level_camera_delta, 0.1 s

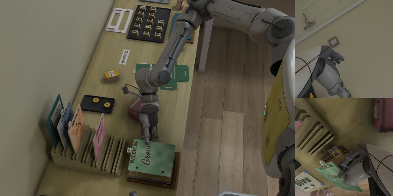R 13 1108 743, 7 12 -99, 1 99 12, 0, tips 18 44 133, 26 58 133, 6 57 130, -11 43 72. L -66 806 351, -67 -12 73, 74 2 68, 104, tips 9 10 133, 25 -112 135, 6 -113 135, -11 -113 131. Base. Camera 1176, 1 76 65, 100 -1 0

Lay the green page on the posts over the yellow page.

R500506500500500500500t507534482i496483491m499485490r500500500 L500500500500500500500 B500500500
